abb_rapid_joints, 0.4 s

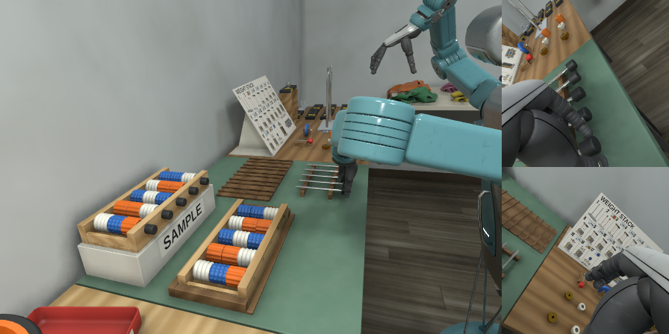R joints 138 60 -56 117 99 -115 57, 440 -282 317, 0 0 -100, 100 0 0, 96, tips 15 -12 123, 21 106 124, 4 106 125. L joints 131 35 -115 116 96 -35 9, 502 36 28, 0 0 -100, -33 94 0, 13, tips 15 -27 124, 16 -67 125, 6 -43 74. Torso joints 107. Base. Camera 323 878 447, 46 -80 -37, -88 -47 -7
T_ROB_R: MoveAbsJ [138.5,60.2,-56.4,116.5,98.5,-115.4,57.0], vmax, fine, tool0;
T_ROB_R: g_MoveTo 96.0;
T_ROB_R: Set_thumb [15.0,-12.0,123.1];
T_ROB_R: Set_index [21.2,105.6,124.2];
T_ROB_R: Set_middle [4.0,106.3,125.3];
T_ROB_L: MoveAbsJ [131.1,34.7,-115.0,116.2,95.6,-34.8,8.5], vmax, fine, tool0;
T_ROB_L: g_MoveTo 13.5;
T_ROB_L: Set_thumb [15.4,-26.7,123.6];
T_ROB_L: Set_index [15.5,-67.0,124.7];
T_ROB_L: Set_middle [6.1,-43.5,73.7];
Set_torso [106.6];
Set_base [0.0,0.0,0.0];

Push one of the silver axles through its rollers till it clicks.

T_ROB_L: MoveAbsJ [131.0,34.6,-114.7,115.7,96.1,-35.0,8.1], vmax, fine, tool0;
T_ROB_L: g_MoveTo 18.5;
T_ROB_L: Set_thumb [14.6,-23.4,124.1];
T_ROB_L: Set_index [14.7,-70.2,125.1];
T_ROB_L: Set_middle [6.2,-43.4,73.9];
Set_base [0.2,0.0,0.0];
